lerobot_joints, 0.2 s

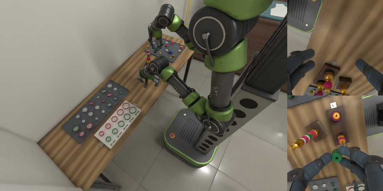R joints -33 6 128 -27 -101 -150, 447 -41 1045, 1 0 -100, -98 18 -1, 11, tips 0 -14 146, 12 14 147, -12 14 146. L joints -12 -25 135 -12 -69 -140, 376 145 936, 10 -25 -96, 93 37 0, 71, tips 0 45 145, 12 -43 146, -12 -43 147. Torso joints 683. Base. Camera 29 603 1629, 38 -42 -82, -82 -57 -8
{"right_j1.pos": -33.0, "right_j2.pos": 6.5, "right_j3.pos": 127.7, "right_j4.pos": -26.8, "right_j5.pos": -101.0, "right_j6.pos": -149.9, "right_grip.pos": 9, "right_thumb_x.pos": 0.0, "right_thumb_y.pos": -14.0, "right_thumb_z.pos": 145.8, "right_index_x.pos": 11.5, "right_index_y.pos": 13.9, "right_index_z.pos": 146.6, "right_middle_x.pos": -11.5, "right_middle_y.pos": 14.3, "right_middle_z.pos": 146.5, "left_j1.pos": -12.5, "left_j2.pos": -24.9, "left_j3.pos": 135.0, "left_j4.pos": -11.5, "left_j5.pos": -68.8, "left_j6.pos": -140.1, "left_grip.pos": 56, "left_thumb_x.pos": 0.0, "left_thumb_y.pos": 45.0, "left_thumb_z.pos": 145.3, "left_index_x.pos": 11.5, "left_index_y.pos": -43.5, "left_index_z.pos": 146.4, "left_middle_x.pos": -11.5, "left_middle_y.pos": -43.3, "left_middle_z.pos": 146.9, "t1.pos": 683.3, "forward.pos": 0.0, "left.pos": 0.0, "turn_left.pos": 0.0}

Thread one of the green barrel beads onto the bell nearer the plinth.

{"right_j1.pos": -37.0, "right_j2.pos": 6.2, "right_j3.pos": 128.1, "right_j4.pos": -28.0, "right_j5.pos": -102.2, "right_j6.pos": -147.7, "right_grip.pos": 0, "right_thumb_x.pos": 0.0, "right_thumb_y.pos": -10.9, "right_thumb_z.pos": 145.7, "right_index_x.pos": 11.5, "right_index_y.pos": 12.1, "right_index_z.pos": 145.9, "right_middle_x.pos": -11.5, "right_middle_y.pos": 12.4, "right_middle_z.pos": 145.8, "left_j1.pos": -12.5, "left_j2.pos": -24.8, "left_j3.pos": 134.9, "left_j4.pos": -11.5, "left_j5.pos": -68.9, "left_j6.pos": -140.1, "left_grip.pos": 57, "left_thumb_x.pos": 0.0, "left_thumb_y.pos": 44.6, "left_thumb_z.pos": 145.2, "left_index_x.pos": 11.5, "left_index_y.pos": -43.2, "left_index_z.pos": 146.4, "left_middle_x.pos": -11.5, "left_middle_y.pos": -43.2, "left_middle_z.pos": 146.8, "t1.pos": 683.3, "forward.pos": 0.0, "left.pos": 0.0, "turn_left.pos": 0.0}
